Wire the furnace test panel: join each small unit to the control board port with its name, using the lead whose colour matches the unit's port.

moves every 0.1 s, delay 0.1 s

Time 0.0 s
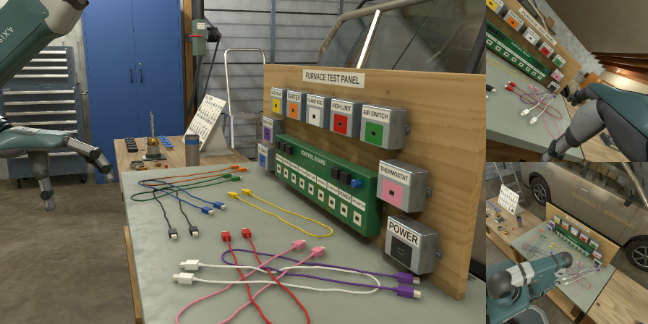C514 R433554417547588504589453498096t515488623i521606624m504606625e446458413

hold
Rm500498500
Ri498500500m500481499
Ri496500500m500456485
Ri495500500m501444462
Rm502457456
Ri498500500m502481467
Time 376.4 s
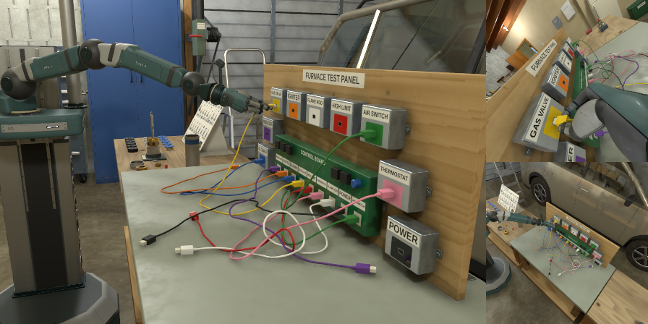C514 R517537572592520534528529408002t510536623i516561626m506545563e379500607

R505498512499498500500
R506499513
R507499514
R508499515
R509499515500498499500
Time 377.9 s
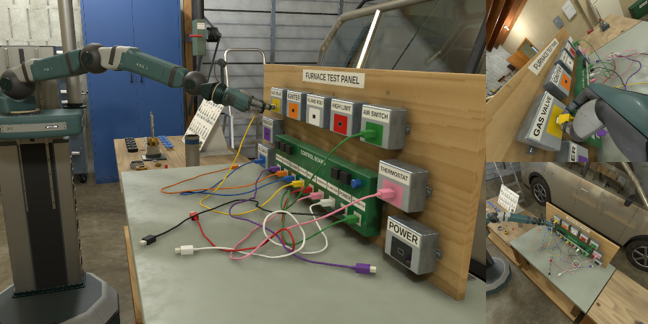C514 R519537573591521535529529409000t508540621i516565626m506545563e380503608

R510503516
R508502513
R505501510500499500500
R503501507
R502500505500500500500
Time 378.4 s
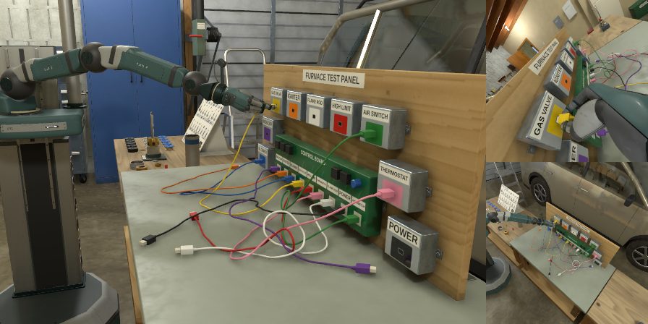C514 R519537574591520535528529408000t508540621i516565626m506545563e379502608

R502500505
R502500505
hold
R502500505
Rt511532483i508455475
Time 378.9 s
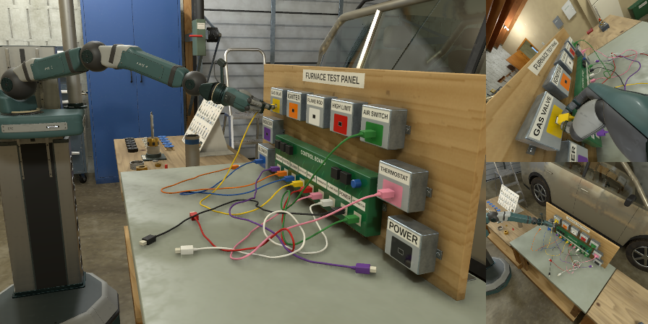C514 R519537573592521535528528408000t508540621i516565626m506545563e379502608

Rt510522490i506464483m500500502
Rt508503499i502485494m500500504
Rt507488503i499502499m500499506
R501499506t507487502i499505499m500498508
R501499506t506487502i498505500m500499507
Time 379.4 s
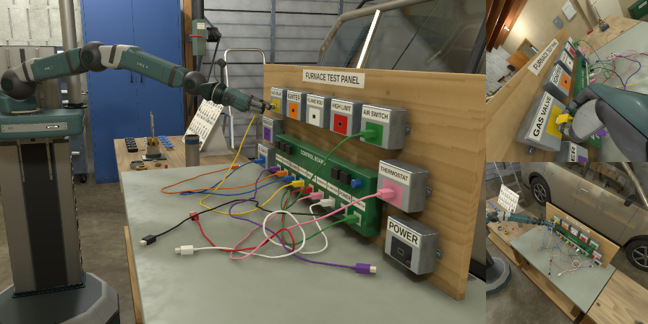C514 R519537574592520535528528408009t514531624i516567626m506544569e379502608

R501500504t502493501i499503500m500500507
Rt500498500
Rt499501500i500499499m499500504
R500501500496499500500i500498499
R499500499492498501500
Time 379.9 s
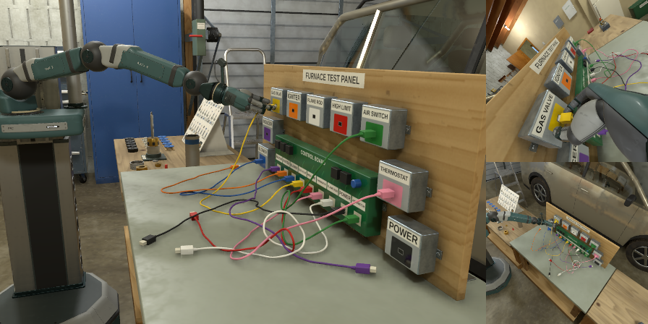C514 R519537574591521535529528408017t516525624i515571625m506543576e379502608

R498500497489497502500i500497500
R497500496486496502500m500500499
R496499496485496502500
R496499496485496502500i500499500m500500498
R497499496487497501500
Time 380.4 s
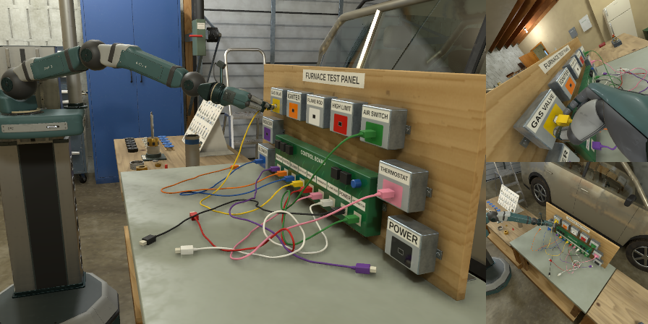C514 R517537573588533534535505406015t515525624i515568625m506543575e379500607

R498499497490498501500
R499499499495499501500
hold
hold
Rt500505500i500496500
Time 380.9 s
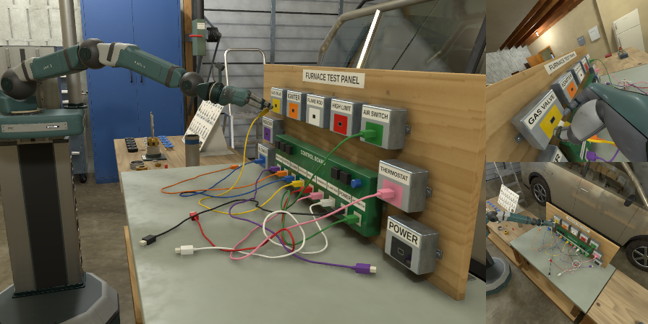C514 R517537572587537533537497407015t515525624i515568625m506543575e378500607

hold
Rt500505500i500496500
Rt500504500i500496500
Rt500504500i500496500
Rt499504500i500496500
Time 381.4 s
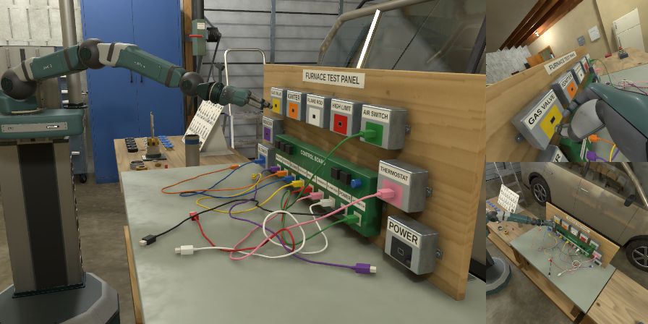C514 R517537572587537533537497407006t515532624i515562625m506543575e378500607

Rt499504500i500495500
Rt500504500i501495500
Rt500505500i500495500
Rt500505500i500495500
Rt500505500i500495500
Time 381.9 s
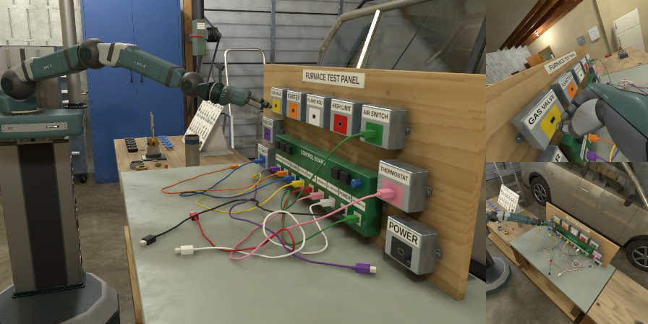C514 R517537572587537533537497407000t515538625i516556626m506543575e378500607

Rt500505500i501495500
Rt501503499i501496499m500500499
R500500501t501509497i502490497m500500498
R501500503t501510496i502489496m501500497
R501500505500499500500t500505499i500495499m501500497
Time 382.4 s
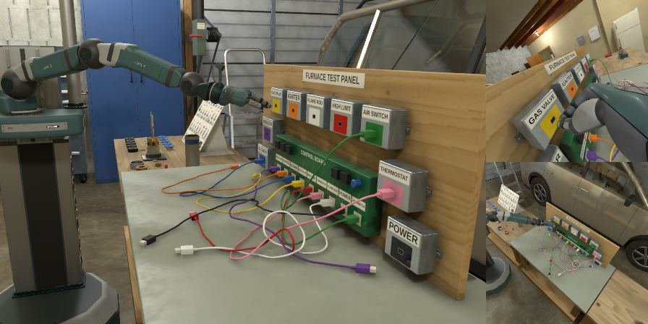C514 R517537572587537533537497407000t515541624i517552626m506543573e378500607

R501500505m500500497
R500499503t500504499i500496499m500500497
R500499502m500500497
Rm500501498
hold
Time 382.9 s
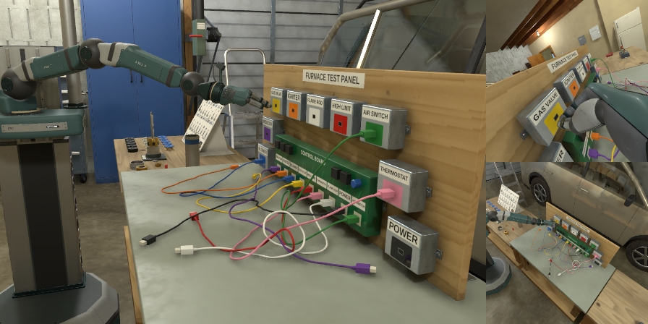C514 R517537574586537534538497407000t515541625i516552626m506543569e378499607

Ri501496499
Rt501504498
R500500500i501497499m500500501
hold
hold
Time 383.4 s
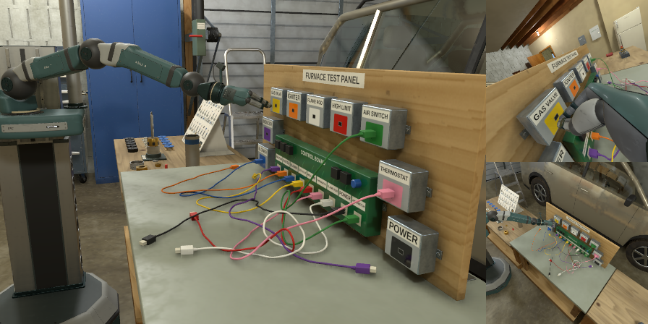C514 R518537574586537534538497407000t515540624i517551625m506544569e379500608

R500500501t500504499
Rt500504499i500499500
R500500501m500499501
R500500501
R501500502t500505498
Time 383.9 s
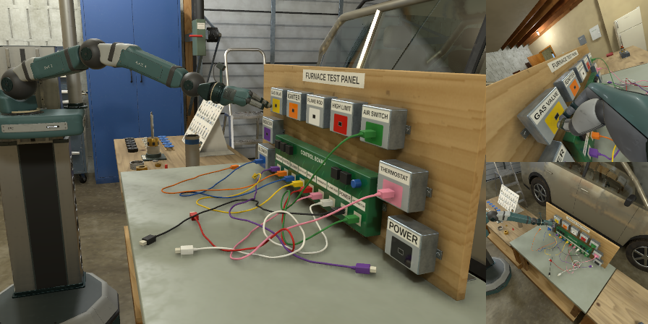C514 R518537574586537534538497408000t515540624i517552626m506543570e379500608

R502500502i501497499m500500499
R503500503500499500500
R502501503
R501502504t500503499
R500502503
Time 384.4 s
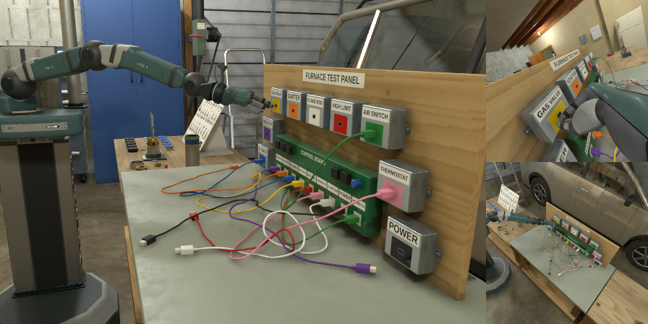C514 R519538576586537535539497408000t515541624i518552626m506543569e379501608

R501502499
R502500496
R502497497
R501495500
R500496504
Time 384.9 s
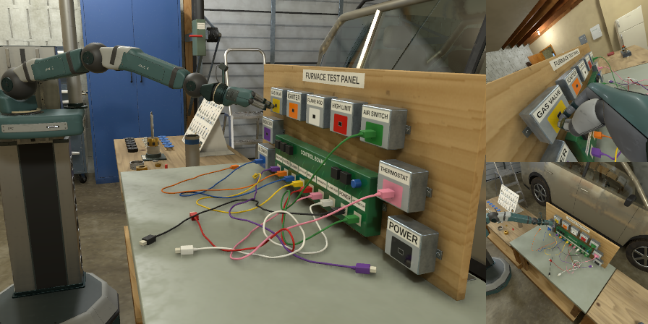C514 R520537575586537535539497408000t515541624i518552626m506543569e380503608

R499499506i500497499
R500503505
R501504501
R502503497
R503500495
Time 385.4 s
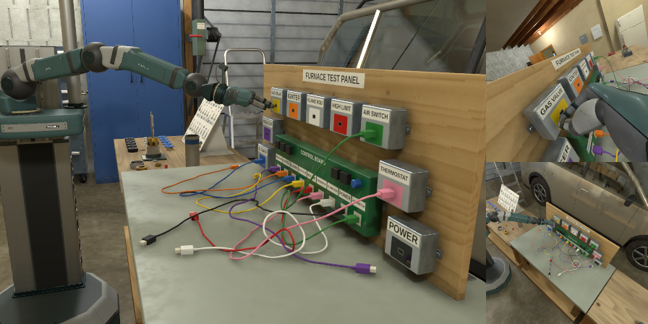C514 R520538576586537535539497408000t515541624i517551626m506543569e380503608

R503497497
R502496500
R501496503t500504498i501500500
R500497504
R499498501
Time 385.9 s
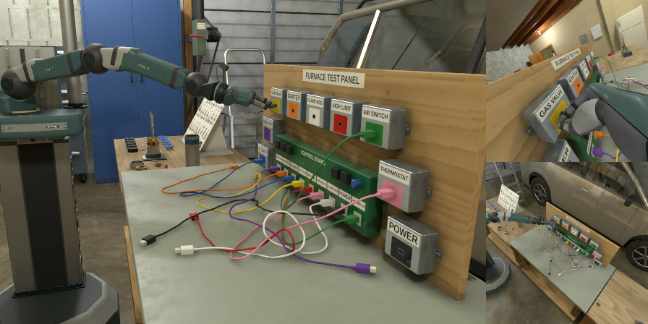C514 R520538576586537535539498408000t514540624i518551625m506543569e380504608

R498499496i500499499
R498500493499501500500
R497500492
hold
R499499498
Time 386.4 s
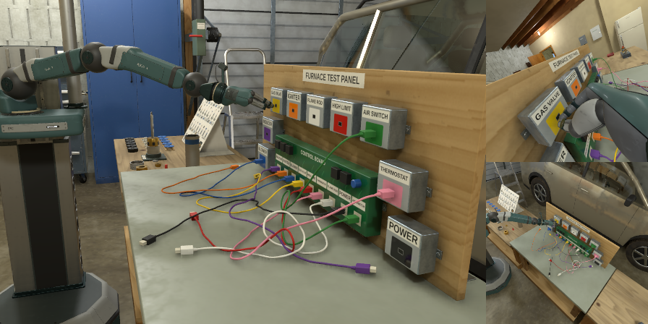C514 R519537574586537534538497408000t514541623i518552625m506543569e379502607

hold
Rt500497501i499502501m500500506
hold
Rt500494501i499503501
R495500499t500482500i498518500
R489500497500501500500
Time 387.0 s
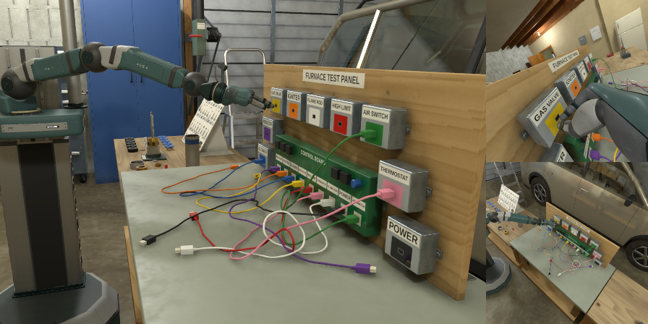C514 R519537574586537534538497408000t514537624i517555626m506543574e379501607

R480500493500502500500t501488500i499514499
R471500490
R467504490495501504500
R469509491490499509500t500501500
R478516492482495515500
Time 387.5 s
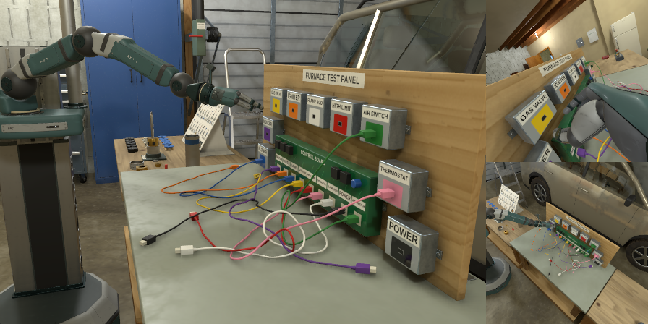C514 R506539569586542530536493407021t515522624i515571626m506543575e372486606

R487523494476490521500
R493528496472486524500
R496530497471483525500
R497530497471481526500
R496531497472478526500
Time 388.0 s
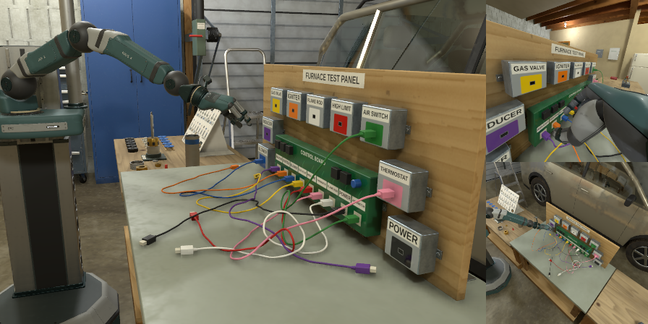C514 R499554566556581517562473426019t515523624i515572626m506543575e373490604

R496532498473476525500
R496532499474475524500
R497531499476474522500
R497529498479475520500
R497523499485480515500
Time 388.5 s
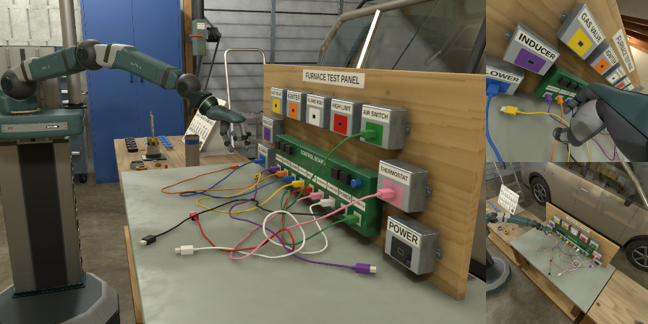C514 R496571564514598489595483474019t515523624i515572626m506543575e379507603

R497515499490487510500
R498507500495493505500
R499503500498497502500
R500501500499499501500
hold
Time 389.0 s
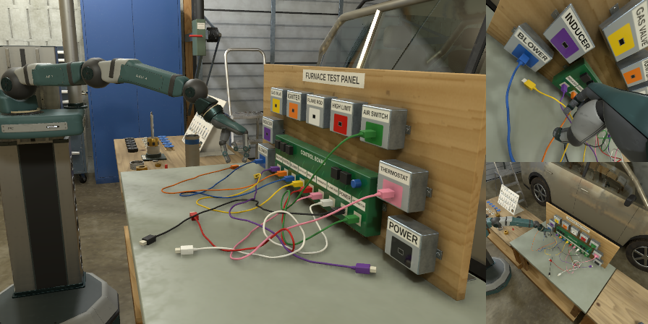C514 R494577563504597477600494493019t515523624i515572626m506543575e381516603

hold
R500499500500500500500
hold
hold
R502503504500501497500
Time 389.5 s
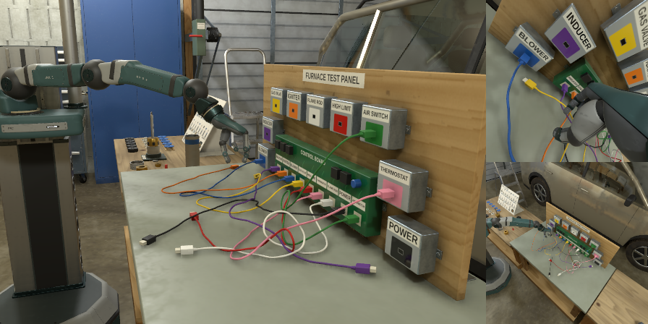C514 R494577563504597477600495493019t515523624i515572626m506543575e381516603

R505505509500502493500
R509508517501503488500
R511511522503504483500
R513514525504504481500
R512513525504503482500
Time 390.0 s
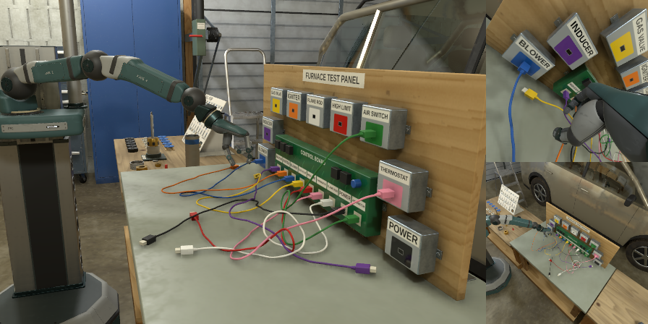C514 R498580569518596479597479489019t515523624i515572626m506543575e380508606

R509510519503502486500
R506506512502501491500
R503503506501501495500
R502501503
R501500501500500499500
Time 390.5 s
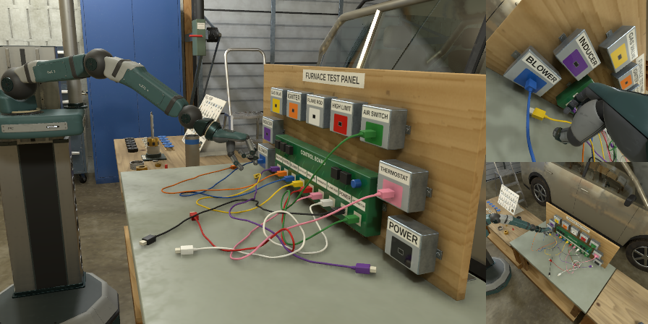C514 R503585578538591482590459484019t515523624i515572626m506543575e381508609

hold
R500500500
hold
hold
R502502503t500501500i500499500m500500499
R504504506500499500500t500505499i500495499m500500498
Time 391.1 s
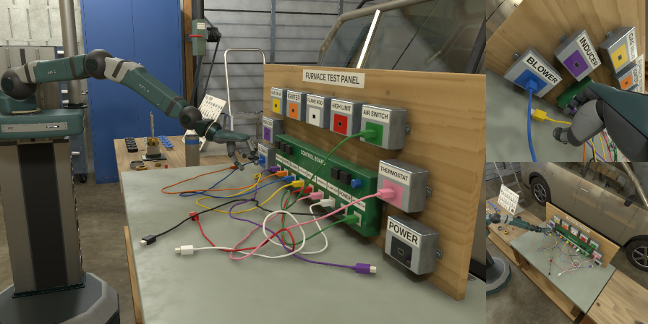C514 R504585578539590483590458484019t515523624i515572626m506543575e381509609

R508509510t500501500i499499500m500500499
R510512513500498500500t500504499i500496499m500500499
R510513512t500499500i500501500m500500501
R509513509500499499500t501504500i501496499m500500499
R506512505t501507499i501493499m500500497
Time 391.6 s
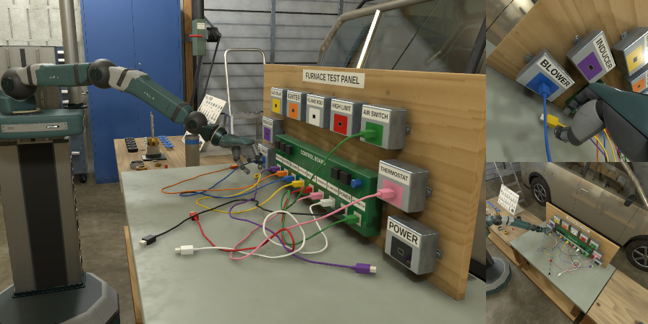C514 R509591584540590484590458487014t515526623i516568625m506543573e383518611

R504511501500500500500t501508499
R502508500t500496501i499505501m500500502
R501504500m500500502
R500502500m500500502
R500500500m500500501
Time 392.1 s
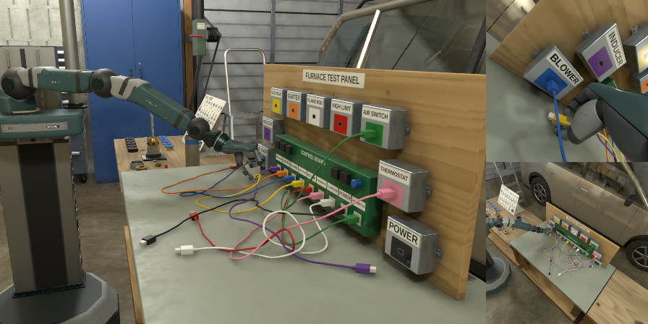C514 R510594584540590484590458487015t516527624i515570625m507543573e384524612

hold
Rt500504500i500496500
hold
hold
Rt500503500i500496500
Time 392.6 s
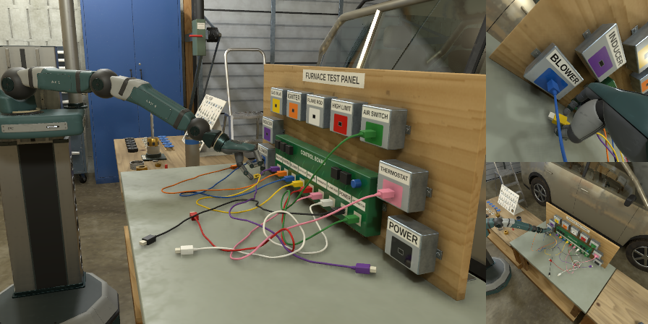C514 R510594584539590484590458487010t516530624i515567626m507543574e384524612

Rt499503500i500496500
Ri500496500
Rt499503500i500496500
Rt500501500i500495500
Rt500502499i500497499
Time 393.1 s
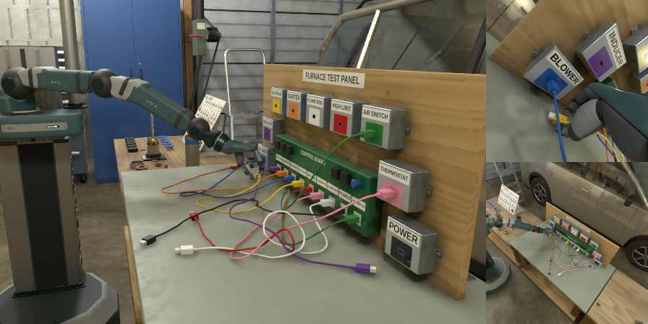C514 R510594584540590484590458487006t515532624i515563626m507543574e384524612

Rt501506498i501493498m500500498
Rt501510497i501491497m500500497
hold
Rt501510497i502490497m500500497
Rm500500497
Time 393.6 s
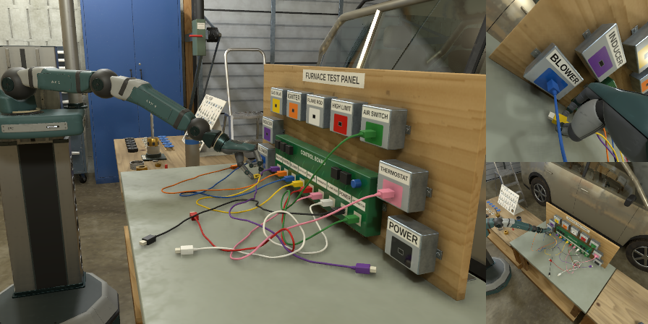C514 R510594584540590484590458487004t515533624i515561625m507543571e384524612

Rm500500497
Rm500500497
hold
R499500498506504502500t501508498i501491497m500500497
R498501495517510505500t501507499i501493498m500500497
R496501492526517507500t500506499m500500497
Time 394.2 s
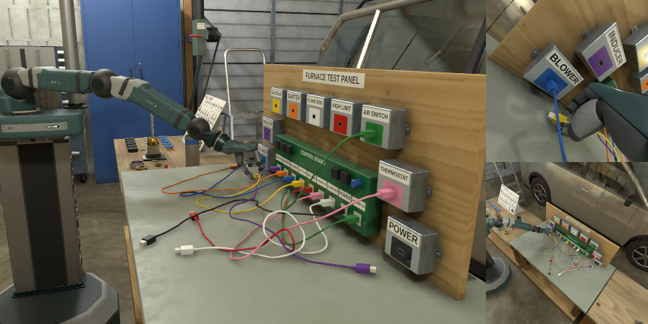C514 R510595584537592489590461481005t515533624i516561625m507544566e384526611

R492502491531522507500i500494498m500501498
R489503491532525505500t500506498i500495498
R488504491530527504500i500495499m500501500
R491504490528526498500m500500501
R494505490524525489500t501505499i501495499
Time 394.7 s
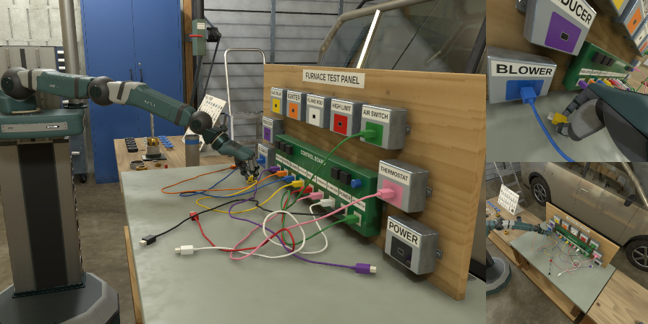C514 R506596581531592523576490436006t515533624i515562625m507545563e383530608

R494505491520523482500m500500502
R491506492517519478500
R490506492515516476500
R489506493512513476500i500496499
R490506494510509478500
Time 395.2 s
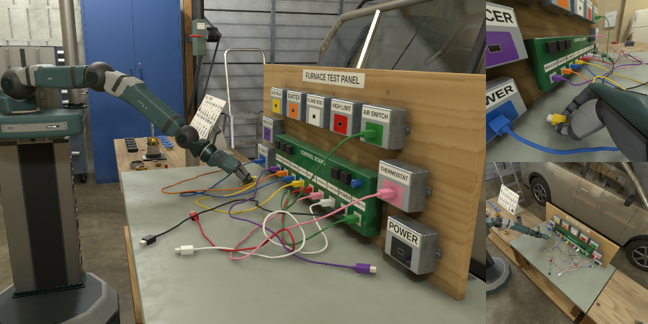C514 R503597577571561535544500410006t516532624i516561625m507545565e382518606

R492506495508507480500
R494505497506504485500
Ri501494499
hold
R499502500500500500500
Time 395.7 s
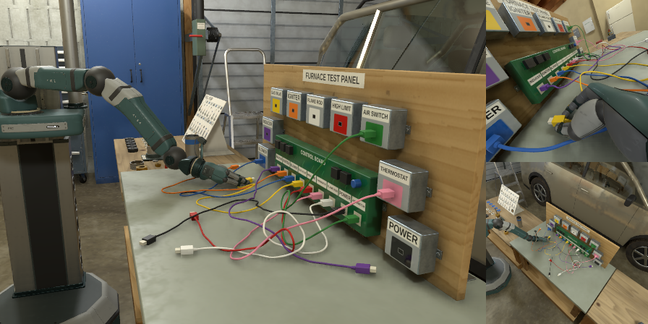C514 R501597575587538533536500407006t516532624i516561626m507545566e382522605

hold
R500501500t500511497i501489496m500500501
R500499500t501517495i503483494m500499500
R500494500t501520494i503481493m500500499
R500487500m500501498
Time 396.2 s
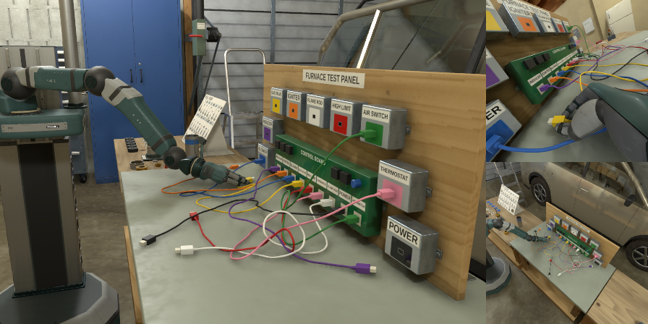C514 R501597575586538533536500407004t515533624i516560625m507544566e382521605

R498475499t502519493m500501498
R494464498
R486456494500502499500m500500499
R475454490501503499500
R464457485502504499500
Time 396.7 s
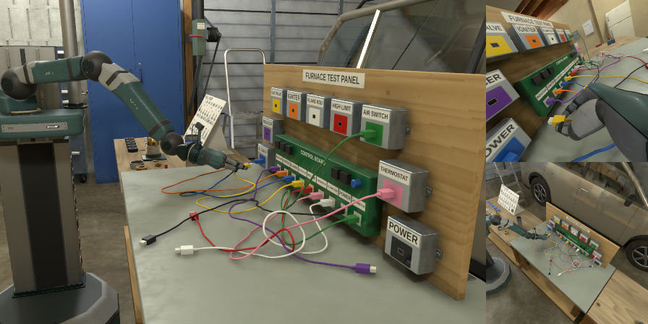C514 R498583574587537532534500406004t515533624i515560626m507545564e380507605

R455462482502505499500
R456465481502506499500
R463466483502505499500
R480465488502503499500
R502463495
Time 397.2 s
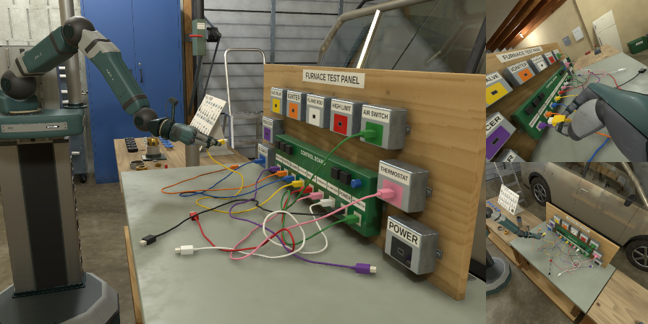C514 R476561564591534525525503403004t515533624i515560626m507545563e366478603

R523462501501499499500
R540461506502497499500
R546464508502497499500
R545470508502497499500
R540479507501497499500
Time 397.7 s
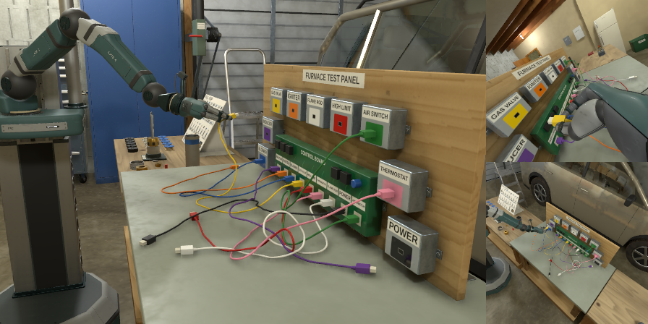C514 R492542566590532528528506404004t515533624i515560626m507545563e368479606

R535489505
R529498503500498499500
R524503502
R517504501
R510503501
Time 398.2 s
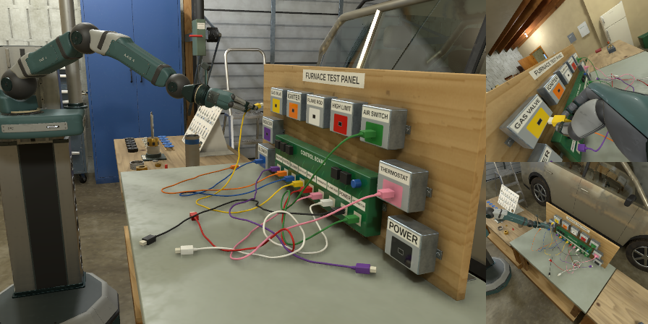C514 R509538569590531532532506405004t515533624i515560626m507545563e375491606

R505501500500500500500
R503501500500500500500
hold
hold
hold
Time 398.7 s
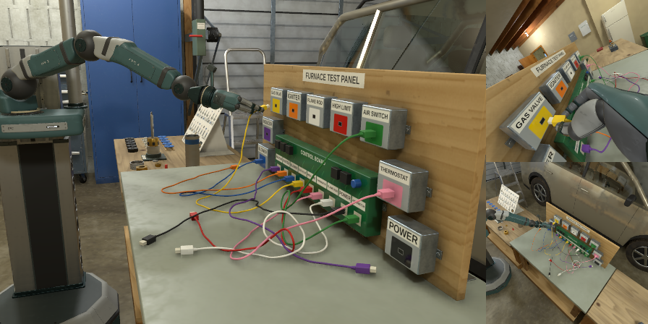C514 R511539569590531532532506405004t515533624i515560626m507545563e376493606

hold
R501500500
hold
R500500500
hold
hold
